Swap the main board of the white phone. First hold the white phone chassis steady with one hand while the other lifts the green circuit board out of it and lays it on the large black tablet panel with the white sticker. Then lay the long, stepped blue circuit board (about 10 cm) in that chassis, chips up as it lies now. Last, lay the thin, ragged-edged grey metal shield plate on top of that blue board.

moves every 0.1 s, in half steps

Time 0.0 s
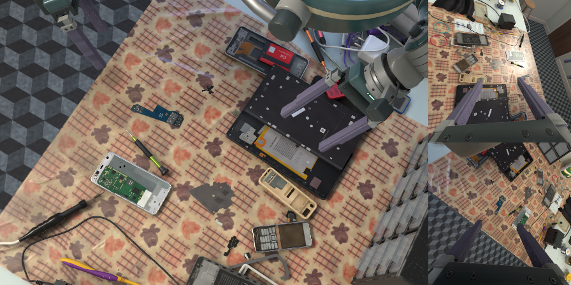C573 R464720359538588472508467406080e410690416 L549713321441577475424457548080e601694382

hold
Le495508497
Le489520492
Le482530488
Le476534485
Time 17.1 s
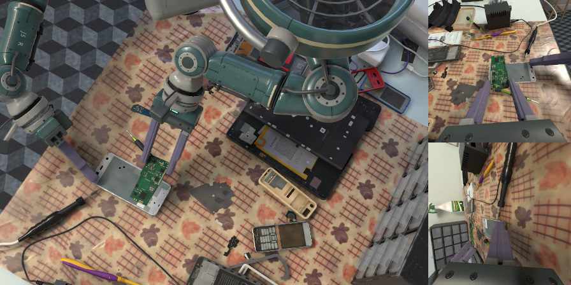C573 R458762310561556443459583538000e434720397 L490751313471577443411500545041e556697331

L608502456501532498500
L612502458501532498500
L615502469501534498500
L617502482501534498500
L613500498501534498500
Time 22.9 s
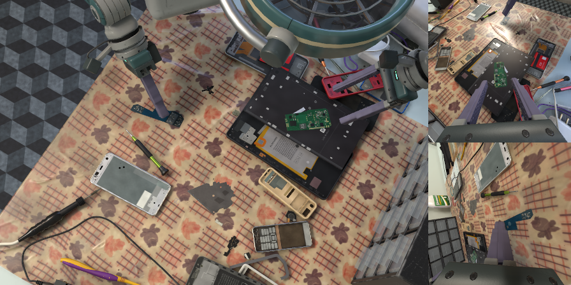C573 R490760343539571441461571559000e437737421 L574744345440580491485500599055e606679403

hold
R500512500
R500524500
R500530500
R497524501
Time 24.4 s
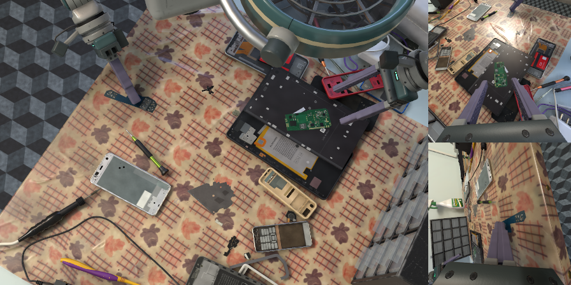C573 R476763351547554430470584545000e423730444 L574744345440580491485500599055e606679403

R450512530491500495500
R455512528493500496500
R461512526496500495500
R465510522496500495500
R473510520497500496500
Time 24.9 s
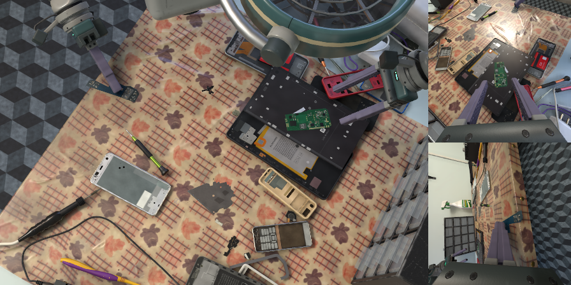C573 R465763357551543425476590536000e414719450 L574744345440580491485500599055e606679403

R474510515498502499500
R481502510
R485494508
R488488509500500500500e498492512
R485486508496500498500e500492516
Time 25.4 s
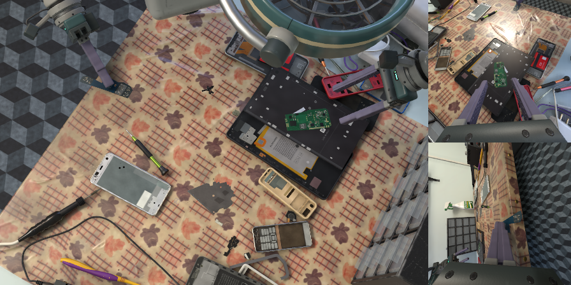C573 R462762359550541424477591534000e411714451 L574744345440580491485500599055e606679403

R484490509495502497500e509502525
R479492509491502495510e524516536
R474496515489502492507
R464498519483504489500
R456500522480504487506
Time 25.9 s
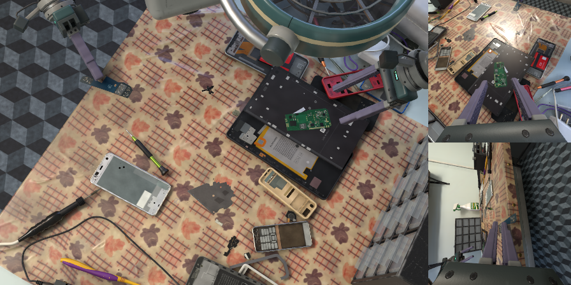C573 R457760362551534421482594529008e418718460 L574744345440580491485500599055e606679403

R450504525475506487500
R444508527472506485512
R460516519472504485500
R481522510474502486511
R497522501479500489500
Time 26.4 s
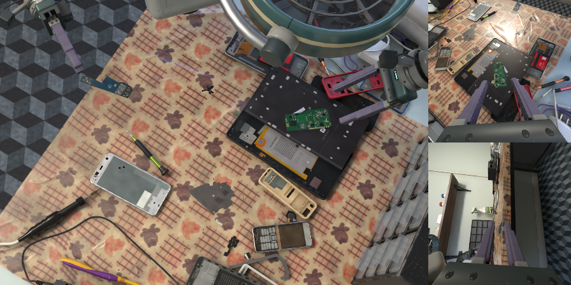C573 R446763368551509414496600507022e432729464 L574744345440580491485500599055e606679403

R501520498484500491500
R501512498491500495500
hold
hold
hold
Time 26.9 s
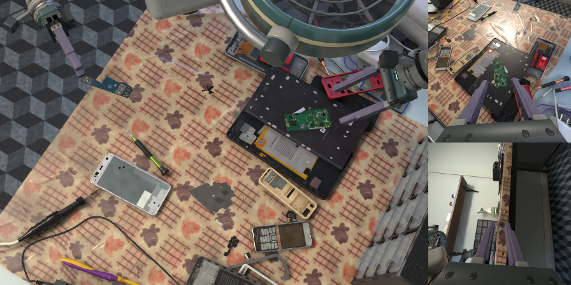C573 R446766368551500414500600500022e435733459 L574744345440580491485500599055e606679403

R508500486500496500500
R515500472500494500500
R519500465500492500500
R516500470502494501500
hold
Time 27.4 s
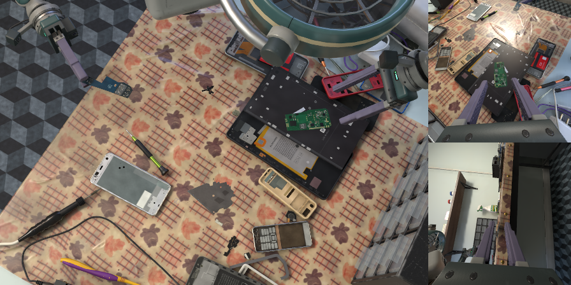C573 R449766361555500416500600500022e434735454 L574744345440580491485500599055e606679403

R505500496500498500500
R500500500
R500500500500500500497
hold
R500500500
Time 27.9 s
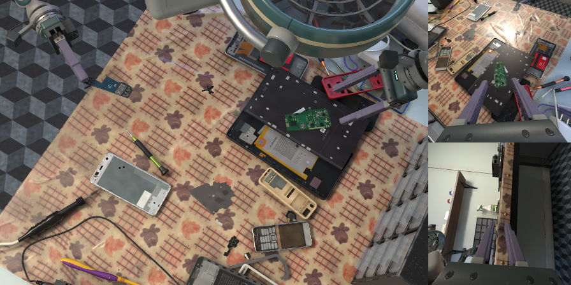C573 R449766361555500417500600500022e434735454 L574744345440580491485500599055e606679403

hold
R500500500500500500497
R500500500500500500497
hold
R500500500500500500497
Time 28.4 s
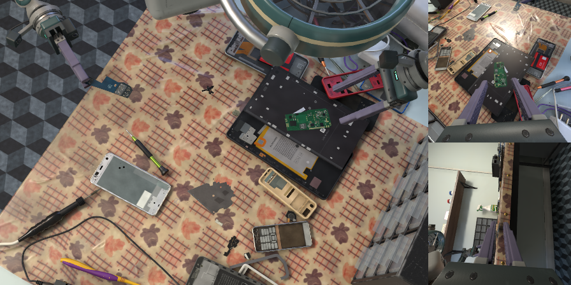C573 R449766361555500417500600500013e434735454 L574744345440580491485500599055e606679403

hold
R500500500500500500497
hold
R500500500500500500497
hold
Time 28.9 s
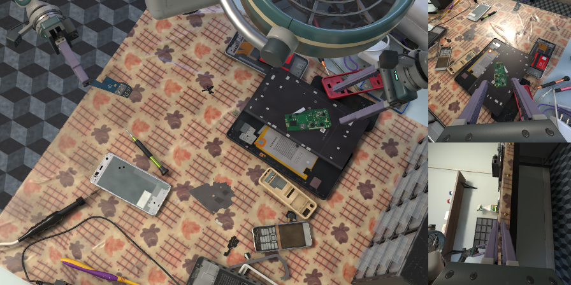C573 R449766361555500417500600500004e434735454 L574744345440580491485500599055e606679403

R500500500500500500497
hold
hold
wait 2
R500484500502500501500
R499464497504500502500
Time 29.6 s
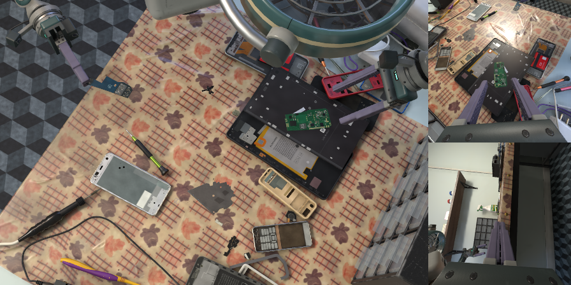C573 R450765361555500417500600500000e434735454 L574744345440580491485500599055e606679403

R502440488507500504500
R509430471510502507500
R520442443513504509500
R527462412515506510500
R532480395516506509500
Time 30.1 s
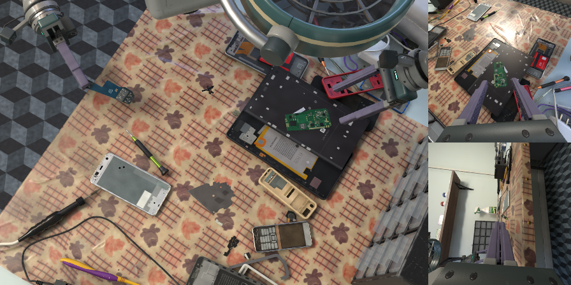C573 R453752351553511416494599510000e425729454 L574745345440580491485500599055e606679403

R532488392516508509500
R528494406514508508500
R524496418511506508500
R523498428511504506500
R521498432511504506500
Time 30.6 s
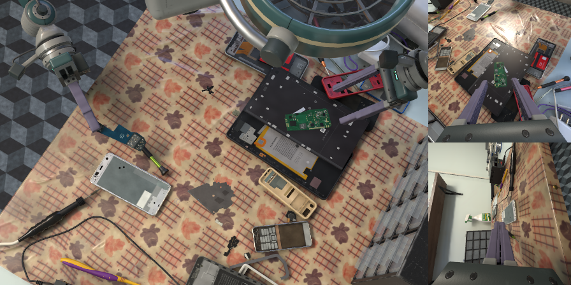C573 R459750331548522415489597520000e415722431 L574744345440580491485500599055e606679403

R519498435511504506500
R514498437510504507500
R514508437510506507500
R516516438511506506500
R514528453509504505500
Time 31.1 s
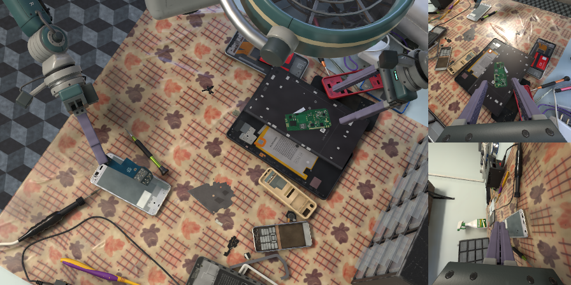C573 R464750313543532416486595528000e414707408 L574744345440580491485500599055e606679403

R508534473
R502532492
hold
hold
hold
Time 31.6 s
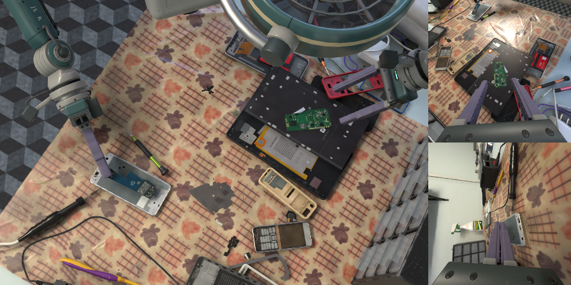C573 R465756310542534416485594531000e418711405 L574744345440580491485500599055e606679403

R500500500
hold
R502506501
R502512501500500500513
R502514501
hold
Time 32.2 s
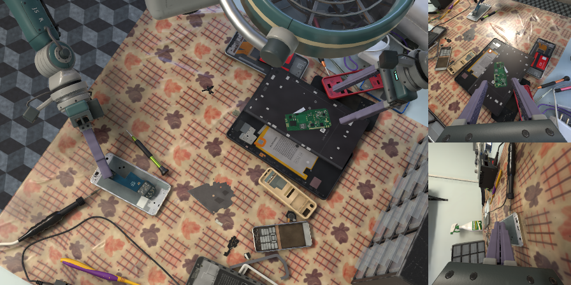C573 R465757310542534416485594531000e419713406 L574744345440580491485500599055e606679403

hold
R498500499
hold
R500500500
R504500500507500504500
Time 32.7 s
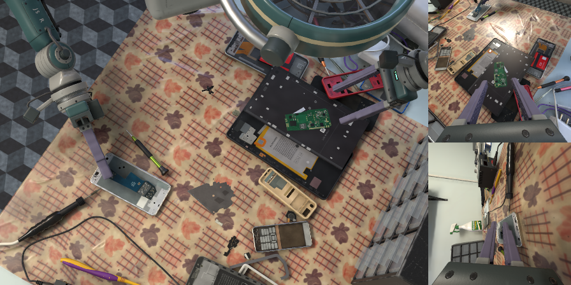C573 R465758310542534416485594531013e419713406 L574744345440580491485500599055e606679403

R504504500519498508500
R498508499529500514500e502400437
R496512500533500515500e518396437
R495514504532500517500e533402440
R494512506532500517500e542410448
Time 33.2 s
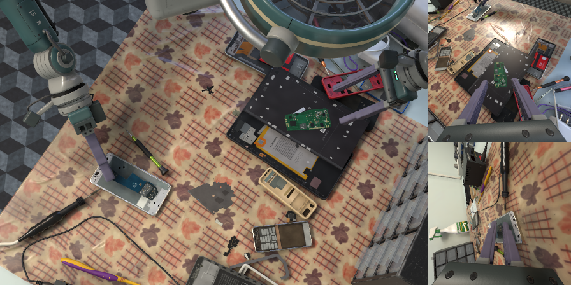C573 R465759310538554425476584549013e421692393 L574744345440580491485500599055e606679403

R489508512525502513500e527436471
R488504518e506466494
R487502527e486484508
R487502527
R491500520
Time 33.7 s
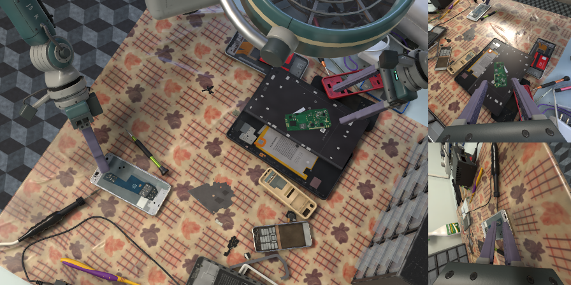C573 R462761315534564431472577558013e423683391 L574745345440580491485500599055e606679403

R495500509
R498500504
hold
hold
hold
Re497504501
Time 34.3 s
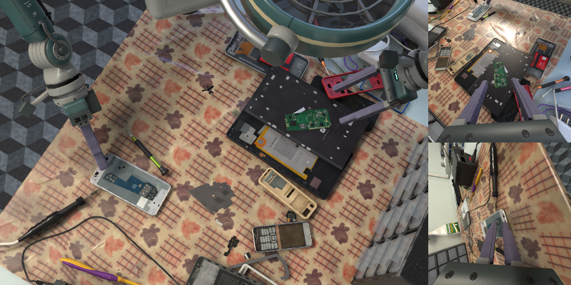C573 R462761316534564431472577557013e422683392 L574744345440580491485500599055e606679403

Re492512507 Le500498500
Re491514509
Re491516509
Re490516510
Re489518512
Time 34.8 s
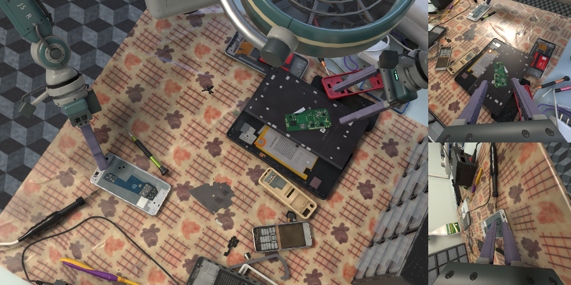C573 R462761316534564431472577558013e420686394 L574745345440580491485500599055e606679403

Re489518512
Re493516508
Re493520510
Re491522513
Re489528517
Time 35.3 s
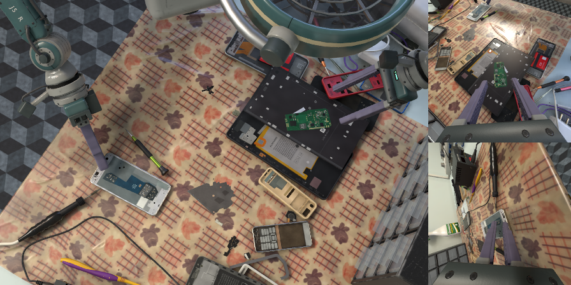C573 R462761316534564431472577558013e417691397 L574744345440580491485500599055e606679403

R502488501e490514515
R505464503e491488509
R524448497500498500497e500474496
R560452490500494500500e516476479
R596470479500492500500e541498458
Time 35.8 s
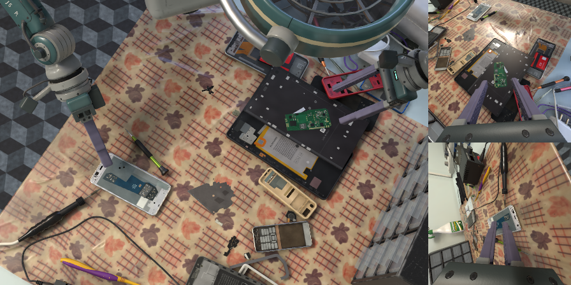C573 R466753316535564432471577557013e417689397 L574745345440580491485500599055e606679403

R616490472498492499500e561516447
R620502468498494499497
R620510468498494499500
R620510468498492499500
R618508467498492499500
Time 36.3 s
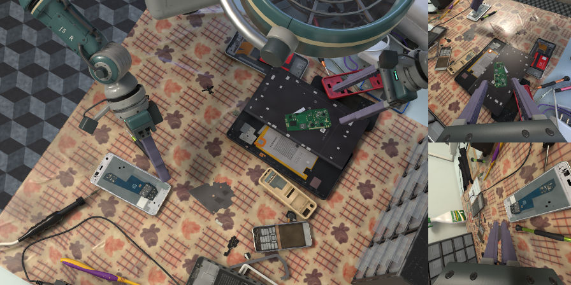C573 R495753308540564434468577555005e435694384 L574745345440580491485500599055e606679403

R610510469498492499497
R597516473
R575522479498496499500
R548530487
R524528493
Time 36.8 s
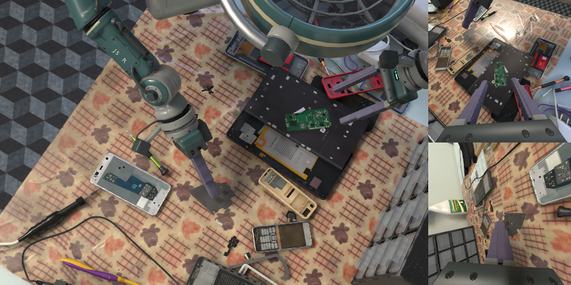C573 R515756302543563435466578553000e456698379 L574744345440580491485500599055e606679403

R509518496
hold
hold
hold
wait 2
R497502501
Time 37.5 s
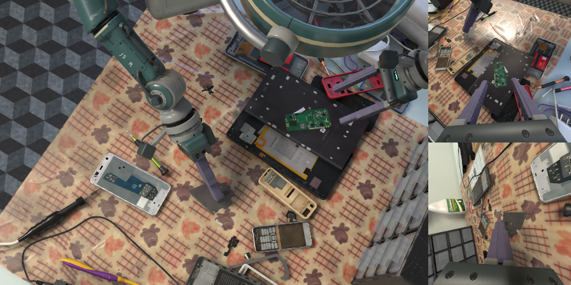C573 R517759302543563435466578553000e459699380 L574744345440580491485500599055e606679403

hold
hold
hold
R500512500e502516505
R500524500e507526508
R500528500e511526508
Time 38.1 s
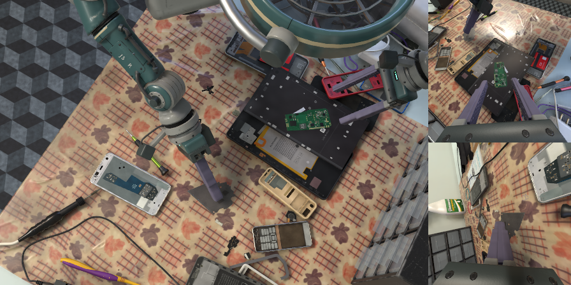C573 R517762302543563435466578553000e459702380 L574744345440580491485500599055e606679403

R502522501e511518506
R497514510
R493510521
R487510536500500500500
R483510548
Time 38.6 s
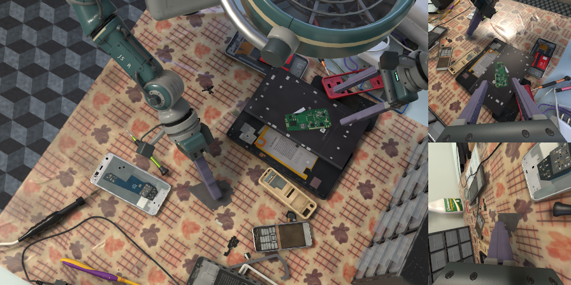C573 R516763304544561434466579551000e455706382 L574744344440580491485500599055e606679403

R479512559500500500500
R477512567500500500500
R475512575501500498500
R472512576501500498500
R470512577501500498500
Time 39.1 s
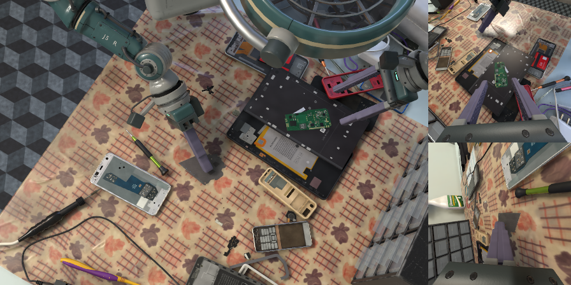C573 R512763318545558432468581548000e441713389 L574744344440580491485500599055e606679403

R468510576500500500500
R464512574500500500500
R459512571498500499500
R454512568499500497500
R448512565499500497500
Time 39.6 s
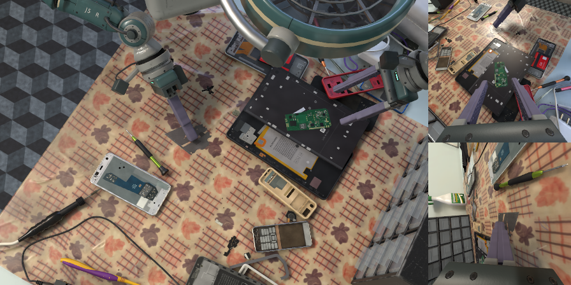C573 R504763334547554430470584545000e428719402 L574744344440580491485500599055e606679403

R443512558501500498500
R438512555498500499500
R434512550
R431512547498502499500
R429512543498502499500
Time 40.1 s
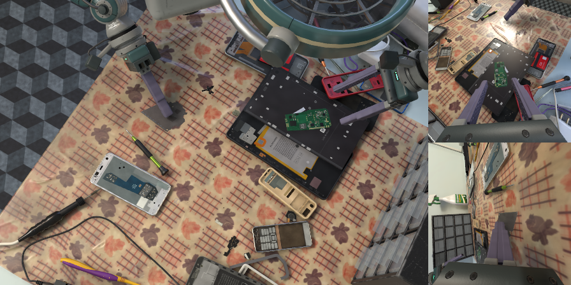C573 R491763345549550428472587541000e416718417 L574744344440580491485500599055e606679403

R429512543498502499500
R430512541500502500500
R430512541500502500500
R429512539500502500500
R432512538501502498500
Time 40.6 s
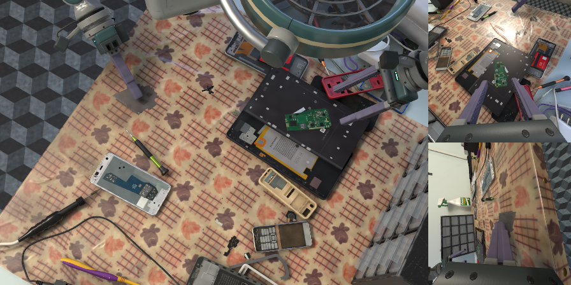C573 R475763354550545426475589537000e409714435 L574744345440580491485500599055e606679403

R441512534500502500500
R444512531500502500500
R451512531
R456512526502502501500
R463512521502502501500
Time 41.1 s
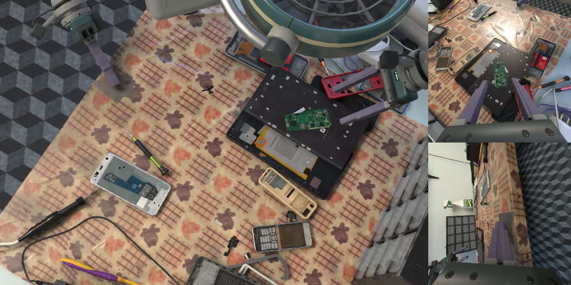C573 R464763360551542425477591534000e408711447 L574744345440580491485500599055e606679403

R470510518
R479502514
R486494508502502501500
R486486508496502498500
R481480510490502493507
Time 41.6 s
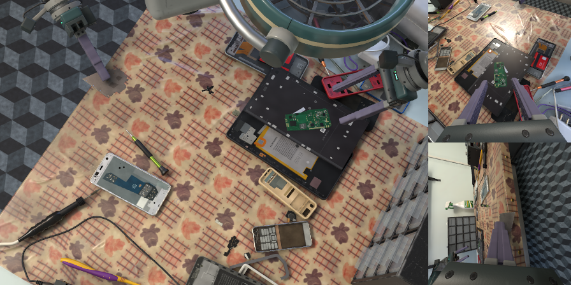C573 R460762363551540424478591534000e409710452 L574744345440580491485500599055e606679403

R469486515485504490500
R459496516482504488500
R456502517478506486506
R455506516473506483500
R456512517471506482508
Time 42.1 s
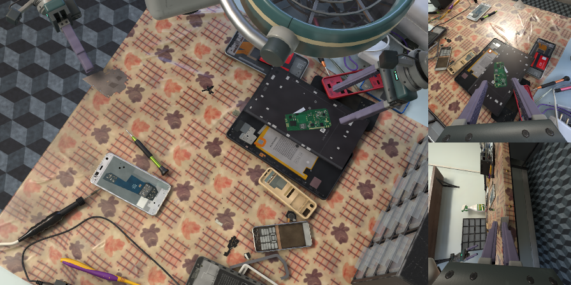C573 R452760366551525418487597522009e416716462 L574744345440580491485500599055e606679403

R471520512472504485500
R488522505475502487505
R500522500481502489500
R503518499489500492500
hold
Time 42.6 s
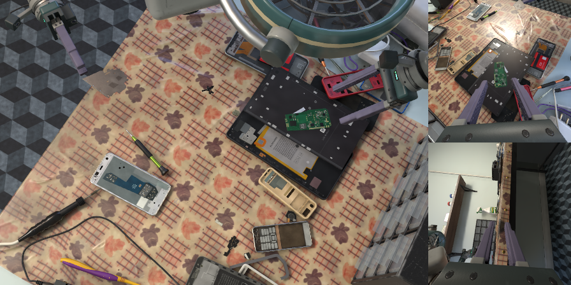C573 R447765368551501414500600501022e425727460 L574744345440580491485500599055e606679403

R500502500498500499500
R500500500
hold
hold
hold
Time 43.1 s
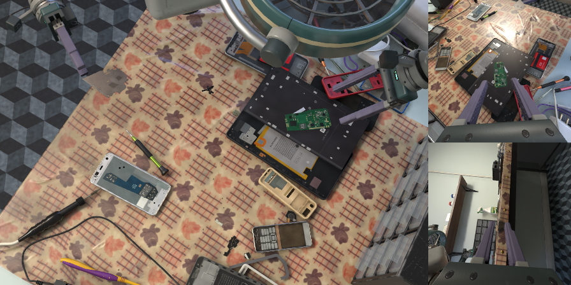C573 R447766368551500414500600500022e426727459 L574744345440580491485500599055e606679403

R508500486500492500500
R517500473500486500500
R521500466500484500500
R517500473500486500500
R510500485
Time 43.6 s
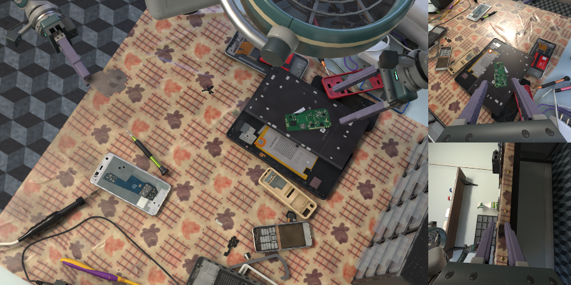C573 R450766363558500419500600500022e425729452 L574744345440580491485500599055e606679403

hold
hold
R500500500500500500497
hold
hold
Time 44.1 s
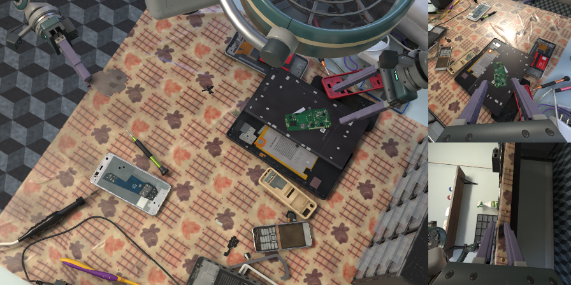C573 R451766362560500420500600500020e424729451 L574744345440580491485500599055e606679403

R500500500500500500497
hold
R500500500500500500497
hold
R500500500500500500497
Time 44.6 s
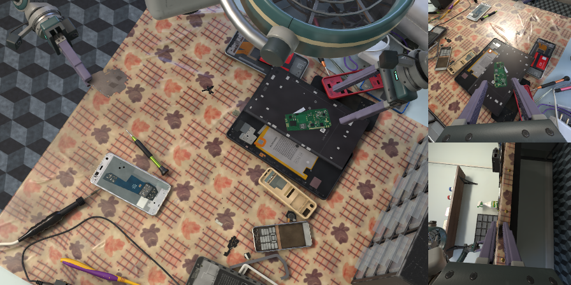C573 R451766362560500420500600500011e424729451 L574744345440580491485500599055e606679403

hold
R500500500500500500497
hold
R500500500500500500497
hold
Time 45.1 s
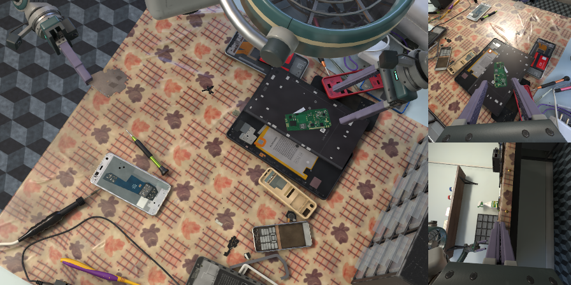C573 R451765362560500420500600500000e424729451 L574744345440580491485500599055e606679403

hold
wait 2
R500484500503500504500
R499462497504500505500
R503436486508502507500
R510428469512504507500
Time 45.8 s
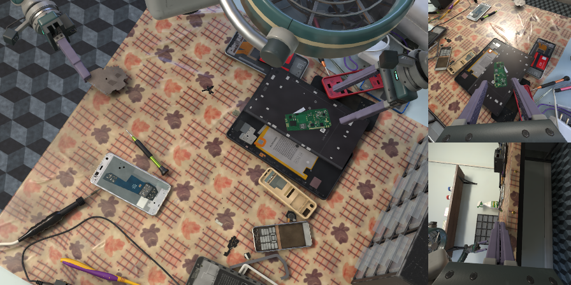C573 R451761362560502420498600502000e421725454 L574744345440580491485500599055e606679403

R523444437515508510500
R532466408517512511500
R537484390517516511500
R536490388519516511500
R535494389519516511500
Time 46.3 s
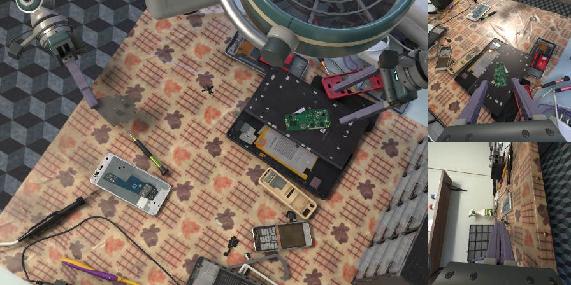C573 R457751343551518416491598515000e414721441 L574744345440580491485500599055e606679403

R533494393517516511500
R533496397518514510500
R533498397519514511500
R528506406519514511500
R524514422516512509500
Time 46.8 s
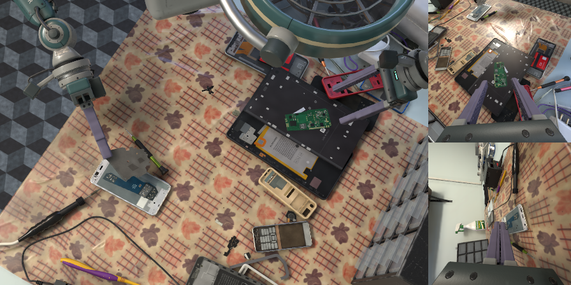C573 R466750315538536415486593533000e414709410 L574744345440580491485500599055e606679403

R516528450511508506500
R510536473
R504530493
hold
hold
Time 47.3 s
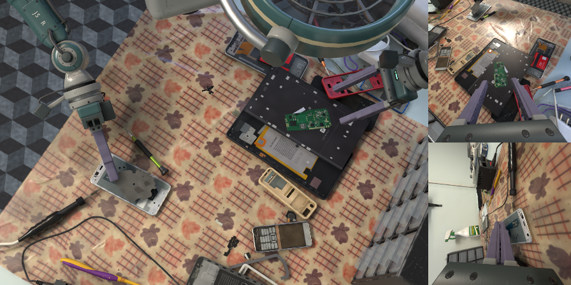C573 R468756309534540415485591538000e420710402 L574744345440580491485500599055e606679403

hold
R500500500
hold
hold
R503498499
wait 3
R500508500
